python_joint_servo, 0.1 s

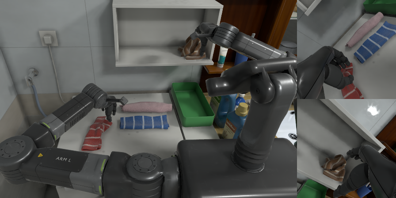R joints 112 22 -80 86 43 -73 64, 637 -45 429, 58 3 -82, 81 4 58, 96, tips 15 -13 123, 21 106 124, 4 107 126, -13 107 121, -27 101 104. L joints 86 81 -80 116 72 -56 29, 467 349 151, 7 -2 -100, -98 19 -8, 26, tips 15 -26 124, 21 -67 126, 4 -68 125, -12 -68 122, -28 -70 109. Torso joints 293. Base. Camera -301 249 786, 81 -7 -58, -6 -100 3
right.servo_j([1.948, 0.387, -1.394, 1.496, 0.748, -1.279, 1.119])
right.gripper.move(0.096)
right.move_thumb(0.015, -0.013, 0.123)
right.move_index(0.021, 0.106, 0.124)
right.move_middle(0.004, 0.107, 0.126)
right.move_ring(-0.013, 0.107, 0.121)
right.move_little(-0.027, 0.101, 0.104)
left.servo_j([1.502, 1.409, -1.397, 2.022, 1.259, -0.982, 0.506])
left.gripper.move(0.026)
left.move_thumb(0.015, -0.026, 0.124)
left.move_index(0.021, -0.067, 0.126)
left.move_middle(0.004, -0.068, 0.125)
left.move_ring(-0.012, -0.068, 0.122)
left.move_little(-0.028, -0.070, 0.109)
torso.move(0.293)
base.move(0.000, 0.000, 0.000)

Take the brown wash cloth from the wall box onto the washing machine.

right.servo_j([1.943, 0.373, -1.392, 1.448, 0.744, -1.252, 1.097])
right.move_index(0.021, 0.105, 0.125)
right.move_ring(-0.013, 0.106, 0.121)
right.move_little(-0.028, 0.104, 0.102)
left.servo_j([1.502, 1.422, -1.393, 2.030, 1.274, -0.982, 0.489])
left.gripper.move(0.027)
left.move_thumb(0.015, -0.025, 0.124)
left.move_index(0.021, -0.068, 0.126)
left.move_middle(0.004, -0.069, 0.125)
left.move_little(-0.027, -0.069, 0.109)
